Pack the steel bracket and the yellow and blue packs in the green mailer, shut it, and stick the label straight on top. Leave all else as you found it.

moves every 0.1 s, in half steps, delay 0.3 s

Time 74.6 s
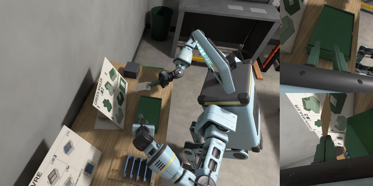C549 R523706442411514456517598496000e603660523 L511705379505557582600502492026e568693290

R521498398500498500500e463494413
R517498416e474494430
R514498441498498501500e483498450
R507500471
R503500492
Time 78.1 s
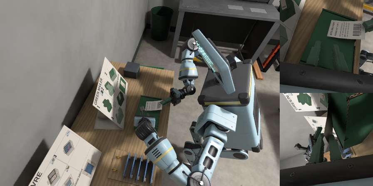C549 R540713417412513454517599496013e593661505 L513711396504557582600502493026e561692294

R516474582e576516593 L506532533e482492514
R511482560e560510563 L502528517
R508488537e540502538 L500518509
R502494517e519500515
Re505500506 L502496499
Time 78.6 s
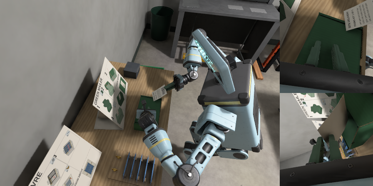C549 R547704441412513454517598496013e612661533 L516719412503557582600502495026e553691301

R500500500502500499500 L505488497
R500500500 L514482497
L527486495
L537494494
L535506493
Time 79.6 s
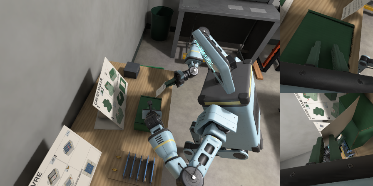C549 R548702446412514454517598497013e617661537 L524720412503557582600503495026e557691297

hold
hold
hold
hold
hold
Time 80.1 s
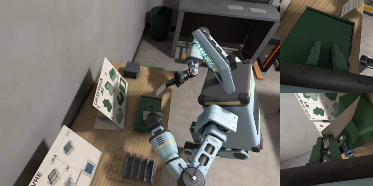C549 R548702446412514454517598497013e617661537 L525722412502557582600503495026e558692297

R498500501
hold
hold
R497500499
hold
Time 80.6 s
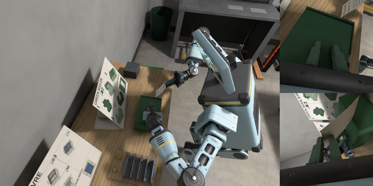C549 R548702446412514454517598497013e617661537 L525722412503556583600503495026e558692297

hold
R500502500500500500540 L502494495497500499534
R500502500500500500540 L502480487
R500500500500500500540 L503462476500500500500
R500498500500500500527 L506454461
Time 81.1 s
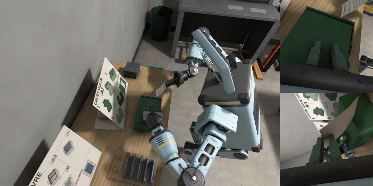C549 R547702446412514454517598497013e617661537 L525722411503557582600503495026e558692297

L511456440
R500500500 L512458424
L513462412
L516466406
L517468403e568520471
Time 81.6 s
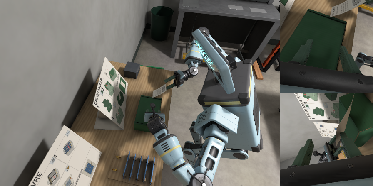C549 R547702446412514454517598497060e617661537 L527710398502557582600503495060e568694290

L515468404
L513474421
L510482445
L503492471
hold
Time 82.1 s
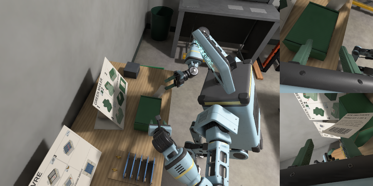C549 R547702446412514454517598497060e617661537 L531702373502557582600503495060e586700283

hold
L500500500
hold
hold
R499500503492502497500
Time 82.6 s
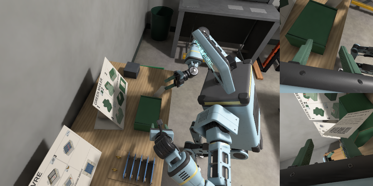C549 R547702446412514454517598497060e617661537 L532701370503557582600503495060e587701283

R497500504485502492500
R497500506477502487500
R496500509472504485500
R495500512469506485500
R494500510469504485500
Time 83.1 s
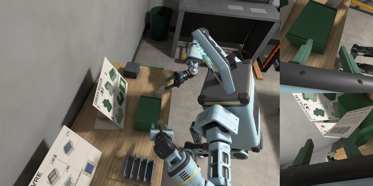C549 R547702447413514453523596486060e618664539 L532701370502557582600503495060e587701283

R495500507473504487500
R498500505481504490500e503512505
hold
R500500500497500499500
hold
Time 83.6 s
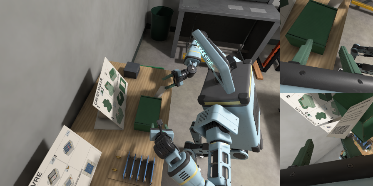C549 R546702449412514454533586462060e619671543 L532701370503557582600503495060e587701283

hold
hold
R499500503494500497500
R497500504485502492500
R497502506476504488500
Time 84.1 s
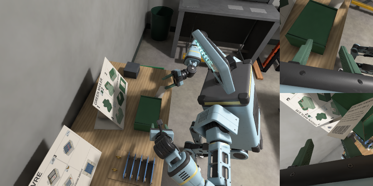C549 R546702449412514454534585461060e619671543 L532701370503557582600503495060e587701283

R497504508471504484500
R497504508468504483500e507528512
R496504509466504482500
R496506509466506482500
R496508509467506484500
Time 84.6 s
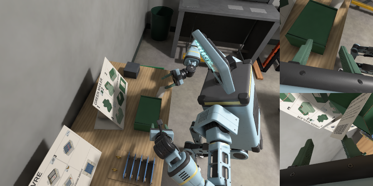C549 R545703450412514454541572444060e620676545 L532701370503557582600503495060e587701283

R497506508467504484500e506528508
R497508508468504483500 Le496508502
R498506505468504483500
R498504505467506484500
R499514507466506482500
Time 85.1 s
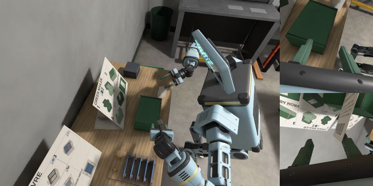C549 R544705453412514454548540422060e622686548 L532701370503557582600502495060e587701283

R498508505468504483500
R499508503475504486500
R499506503482502491500
R500504500491500496500
R500500500497500499500
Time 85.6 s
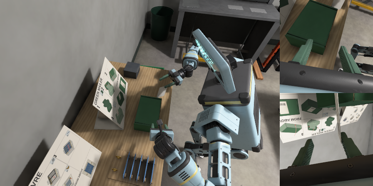C549 R544706454412514454548510413060e624693549 L532701370503557582600503495060e587701283

hold
hold
hold
R500500500500500500460
R500500500500500500460
